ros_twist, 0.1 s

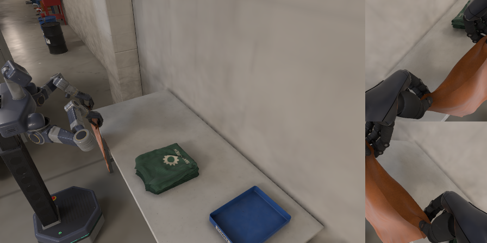R 391 -95 245, 3 1 -100, 97 26 3, 3, tips 18 42 122, 20 60 126, 4 60 126, -13 52 122, -28 55 109. L 391 111 262, 3 -1 -100, -97 26 -3, 0, tips 19 -47 121, 19 -62 126, 4 -56 125, -13 -52 121, -27 -54 109. Base. Camera 215 -1534 1231, 41 70 -59, 86 -51 -1

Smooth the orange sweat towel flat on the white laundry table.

right_twist: {linear: {x: -0.001, y: 0.000, z: -0.030}, angular: {x: 0.00, y: 0.00, z: 0.00}}
right_gripper: {position: 0.000}
right_thumb: {thumb_x: 0.000, thumb_y: 0.000, thumb_z: 0.000}
right_index: {index_x: 0.000, index_y: 0.000, index_z: 0.000}
right_middle: {middle_x: 0.000, middle_y: 0.000, middle_z: 0.000}
right_ring: {ring_x: 0.000, ring_y: 0.000, ring_z: 0.000}
right_little: {little_x: 0.000, little_y: 0.000, little_z: 0.000}
left_twist: {linear: {x: 0.001, y: 0.001, z: -0.028}, angular: {x: 0.00, y: 0.00, z: 0.00}}
left_gripper: {position: 0.000}
left_thumb: {thumb_x: 0.000, thumb_y: 0.000, thumb_z: 0.000}
left_index: {index_x: 0.000, index_y: 0.000, index_z: 0.000}
left_middle: {middle_x: 0.000, middle_y: 0.000, middle_z: 0.000}
left_ring: {ring_x: 0.000, ring_y: 0.000, ring_z: 0.000}
left_little: {little_x: 0.000, little_y: 0.000, little_z: 0.000}
cmd_vel: {linear: {x: 0.000, y: 0.000}, angular: {z: 0.00}}
